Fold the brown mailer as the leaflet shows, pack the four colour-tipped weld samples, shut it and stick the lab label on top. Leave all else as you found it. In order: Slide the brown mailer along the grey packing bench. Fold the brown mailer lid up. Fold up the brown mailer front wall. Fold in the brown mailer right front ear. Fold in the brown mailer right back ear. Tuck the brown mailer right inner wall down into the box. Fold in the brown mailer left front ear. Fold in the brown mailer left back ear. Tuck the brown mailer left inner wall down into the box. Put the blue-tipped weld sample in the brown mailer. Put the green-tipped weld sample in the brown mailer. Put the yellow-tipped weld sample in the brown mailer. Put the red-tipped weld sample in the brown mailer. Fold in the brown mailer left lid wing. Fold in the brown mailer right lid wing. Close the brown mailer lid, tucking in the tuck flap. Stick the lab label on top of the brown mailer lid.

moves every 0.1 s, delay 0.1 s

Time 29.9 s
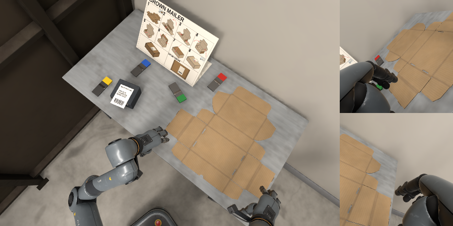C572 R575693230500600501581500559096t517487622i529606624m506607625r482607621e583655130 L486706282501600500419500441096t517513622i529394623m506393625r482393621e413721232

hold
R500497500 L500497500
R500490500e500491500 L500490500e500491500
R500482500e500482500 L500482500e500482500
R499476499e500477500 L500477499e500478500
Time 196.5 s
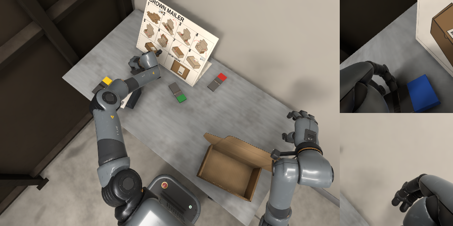C572 R612676292513594532535465587052t517513623i527580624m506581625r484581621e596710201 L461757401504600497582495444024t516481608i526426609m506455563r486458557e443668313

R540529493499495500500 L500474499
R539529490499494500500 L501468499
R537530486499494501500 L511461496500506500500
R536530482498493501500 L524456492500513500500
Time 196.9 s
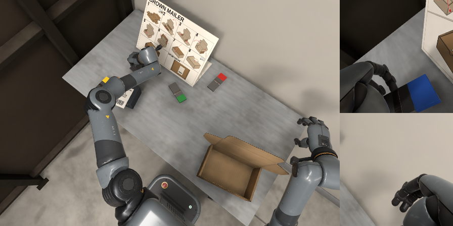C572 R629689288510595531528467590052t517513623i527580624m506581625r484581621e597714192 L463744400504600497581495441024t518481608i526426609m506455563r486458557e439662312

R533530476497491500500 L529454487500515500500
R529529471497489500500 L528456482500515500500
R524528467497488501500 L527457479500515499500e485476490
R520527464496487501500 L526459477500514499500
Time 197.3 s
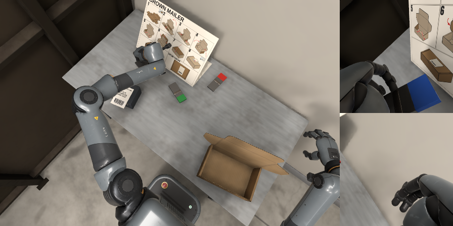C572 R641702276504596528514471595052t517513623i527580624m506581625r484581621e598716181 L475726393503600496565495424024t518481608i526426609m506455563r486458557e432652308

R514525461495486500500 L526460474499514500500
R509523458495486500500 L526461472499514500500
R503521456495485500500e498502477 L525461470499514500500
R498519455494484500500e497502478 L525462469500514500500
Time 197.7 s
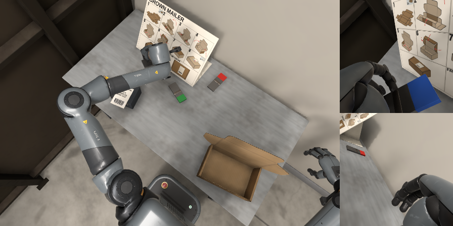C572 R645712258499598522493478597052t517513623i527580624m506581625r484581621e598717169 L486709381502600496548495412024t518481608i526426609m506455563r486458557e426645303

R492516457494483500500 L525463468500514500500
R487514458494483499500 L525465467499514500500
R482512461495483499500 L525465466499514499500
R478510464495483499500e495497472 L525466465499515499500t502486497i499514495
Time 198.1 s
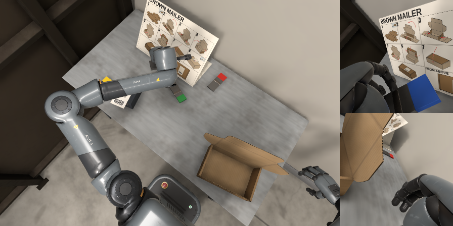C572 R639718240496599514468485594052t517513623i527580624m506581625r484581621e596717159 L496695367501600495529495404024t518481608i526426609m506455563r486458557e422641299

R473508467494484498500e499490465 L524467464499515500500
R469506471494484498500e501484460 L525467463499514500500
R464505477495483498500e501481462 L525469463499514500500
R460504483495483498500e500484472 L525469463499515500500
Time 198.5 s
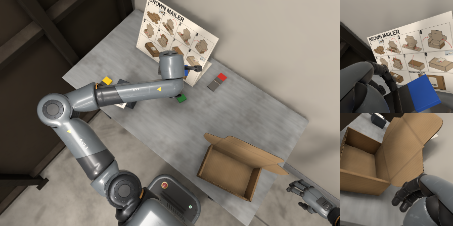C572 R626721228498600506445493584052t517513623i527580624m506581625r484581621e595712143 L506681351500600495507495400024t518481608i526426609m506455563r486458557e421638298

R456502491495483498500e499490484 L525471462499515500500
R455500497496485498500e504486487 L525472461499515500500
R471499499497491499500e505487490 L526473461499515500500
R489500499e503494496 L526474460500516500500
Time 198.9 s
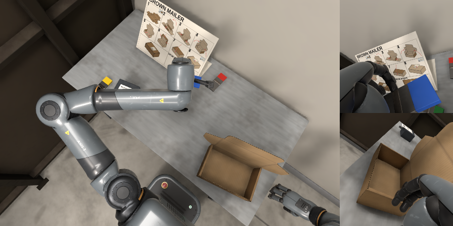C572 R610721225501600500429500571052t517513623i527580624m506581625r484581621e596706136 L517670335499600495485494401024t518481608i526426609m506455563r486458557e424635298

R499500500 L527475459500516499500
L527477458499516500500
L526478458499516500500
L526480458499517500500e518488506
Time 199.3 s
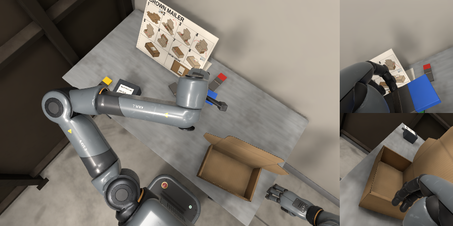C572 R610721226500600500429500571052t517513623i527580624m506581625r484581621e596706136 L528660317497600495461495408024t517481608i526426609m506455563r486458557e430632301

L527483457499517499500
L528484456499518499500
L528488456499518500500
L528490457500518500500
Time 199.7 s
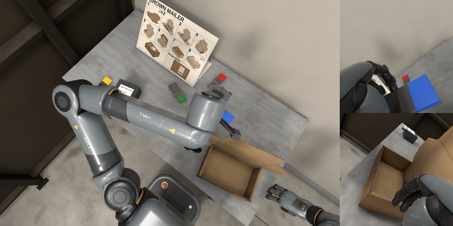C572 R610721226500600500429500571052t517513623i527580624m506581625r484581621e596706136 L539654298496600496438494421024t517481608i526426609m506455563r486458557e440627304

L527495458500518500500
L527498459499519500500
L526502460499519500500e527495505
L526506462499518499500e527496504
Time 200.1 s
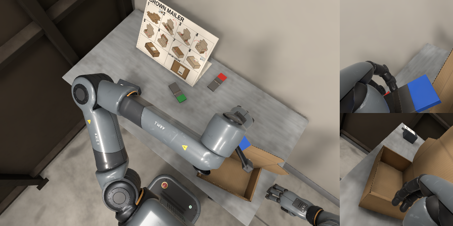C572 R610721226500600500429500571052t517513623i527580624m506581625r484581621e596706136 L551653280494600497419494442024t517481608i526426609m506455563r486458557e453625307

L525512464499518499500e528501505
L525517466500518500500e529504506
L524523469500518500500e529507505
L524529472499518500500e527510505
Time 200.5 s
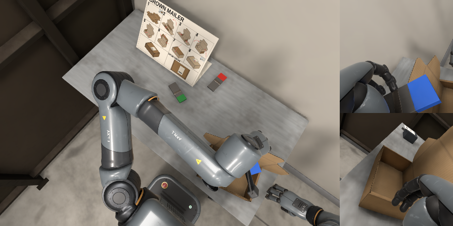C572 R610721226500600500429500571052t517513623i527580624m506581625r484581621e596706136 L561661265494600499406494466024t517481608i526426609m506455563r486458557e466626308

L522536475499518499500
L521541478499518499500
L519545482499517499500
L517547486500515499500
